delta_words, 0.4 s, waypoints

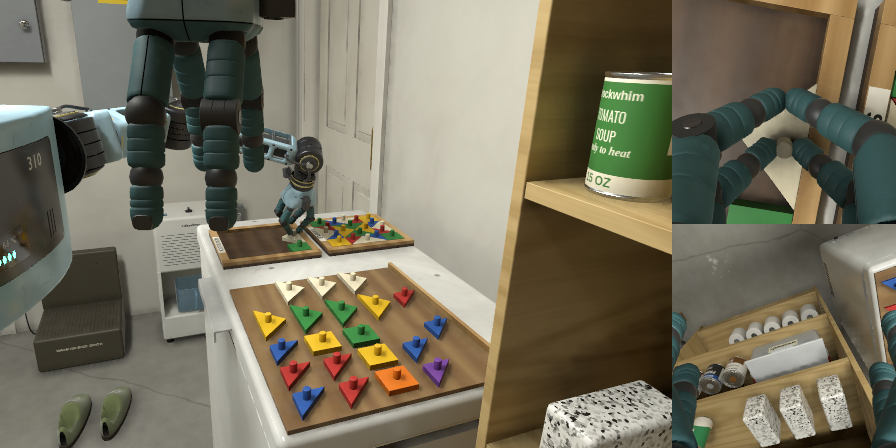R -77 74 307, 0 100 0, -3 0 100, 112, tips 19 -66 131, 19 66 131, -19 66 131, -19 -66 131. L -105 429 1235, -22 91 36, 86 0 51, 0, tips 19 7 130, 19 -6 130, -19 -11 131, -19 12 132. Base. Camera 473, 1 32 95, 100 -2 0

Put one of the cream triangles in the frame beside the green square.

R right 0 tipaway 0 L right 0 open 18t500511501i500488500m500493500r500506499 B500500500
